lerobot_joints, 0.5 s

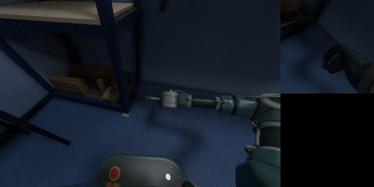R joints 81 49 -105 120 35 -70 89, 506 -114 212, 1 -1 -100, 100 -6 1, 14, tips 15 32 124, 24 60 125, 6 61 125, -10 42 56, -22 42 51. Torso joints 39. Base. Camera 129 2 757, 65 4 -76, 5 -100 0
{"j1.pos": 81.4, "j2.pos": 49.1, "j3.pos": -104.9, "j4.pos": 119.8, "j5.pos": 34.8, "j6.pos": -70.5, "j7.pos": 89.3, "grip.pos": 14, "thumb_x.pos": 14.9, "thumb_y.pos": 31.9, "thumb_z.pos": 123.8, "index_x.pos": 23.5, "index_y.pos": 60.5, "index_z.pos": 125.3, "middle_x.pos": 5.7, "middle_y.pos": 61.1, "middle_z.pos": 125.4, "ring_x.pos": -10.0, "ring_y.pos": 42.4, "ring_z.pos": 55.9, "little_x.pos": -22.0, "little_y.pos": 41.5, "little_z.pos": 50.8, "t1.pos": 38.6, "forward.pos": 0.0, "left.pos": 0.0, "turn_left.pos": 0.0}

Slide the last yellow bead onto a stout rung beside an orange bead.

{"j1.pos": 94.9, "j2.pos": 48.3, "j3.pos": -96.3, "j4.pos": 127.1, "j5.pos": 53.5, "j6.pos": -81.3, "j7.pos": 84.7, "grip.pos": 0, "thumb_x.pos": 15.7, "thumb_y.pos": 45.0, "thumb_z.pos": 119.9, "index_x.pos": 22.9, "index_y.pos": 54.2, "index_z.pos": 122.9, "middle_x.pos": 5.5, "middle_y.pos": 54.6, "middle_z.pos": 122.9, "ring_x.pos": -10.1, "ring_y.pos": 42.8, "ring_z.pos": 55.5, "little_x.pos": -21.5, "little_y.pos": 41.4, "little_z.pos": 50.7, "t1.pos": 36.0, "forward.pos": -0.1, "left.pos": -0.1, "turn_left.pos": 0.0}
